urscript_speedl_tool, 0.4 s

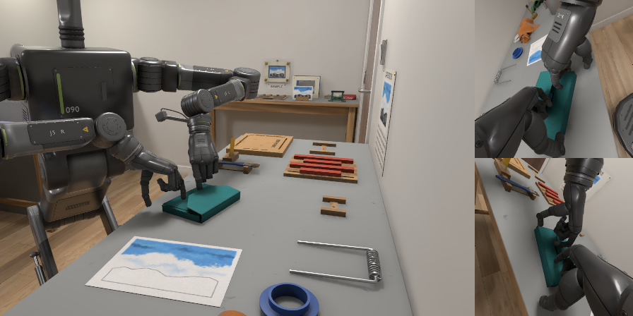R -181 347 804, 11 99 -2, 95 -10 30, 50, tips 15 3 124, 15 91 126, 6 44 75, -10 40 66, -21 39 59. L -110 338 888, -3 99 16, -22 -17 96, 37, tips 15 -11 113, 15 -83 114, 6 -44 75, -10 -40 66, -21 -39 60. Base. Camera 1177, 0 29 96, 100 0 0

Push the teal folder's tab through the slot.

speedl(in_tool([0.000, 0.000, 0.000, 0.00, 0.00, 0.00]), a=5) # right
rq_move(163) # right
set_thumb([0.000, 0.000, 0.000]) # right
set_index([0.000, 0.000, 0.000]) # right
set_middle([0.000, 0.000, 0.000]) # right
set_ring([0.000, 0.000, 0.000]) # right
set_little([0.000, 0.000, 0.000]) # right
speedl(in_tool([-0.004, -0.005, 0.004, 0.00, 0.00, 0.00]), a=5) # left
rq_move(153) # left
set_thumb([0.000, 0.000, 0.000]) # left
set_index([0.000, 0.000, 0.000]) # left
set_middle([0.000, 0.000, 0.000]) # left
set_ring([0.000, 0.000, 0.000]) # left
set_little([0.000, 0.000, 0.000]) # left
set_base([0.000, 0.000, 0.000])
